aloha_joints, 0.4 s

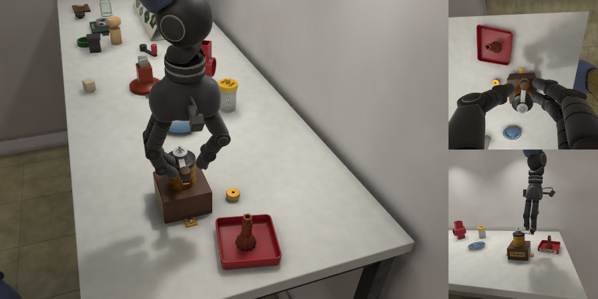R joints -19 130 14 106 -64 37 -34, 661 -548 164, 2 9 -100, -95 32 1, 34, tips 0 -29 177, 15 27 179, -15 28 179. Torso joints 494. Base. Camera 408 -1071 618, 43 68 -59, 85 -53 2
[-0.333, 2.273, 0.253, 1.850, -1.124, 0.641, -0.601, 0.22, 0.000, -0.029, 0.177, 0.015, 0.027, 0.179, -0.015, 0.028, 0.179, 0.494, 0.000, 0.000, 0.000]

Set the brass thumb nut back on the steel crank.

[-0.467, 2.387, 0.307, 1.717, -1.105, 0.703, -1.014, 0.24, 0.000, -0.030, 0.177, 0.015, 0.029, 0.179, -0.015, 0.029, 0.178, 0.493, 0.000, 0.000, 0.000]
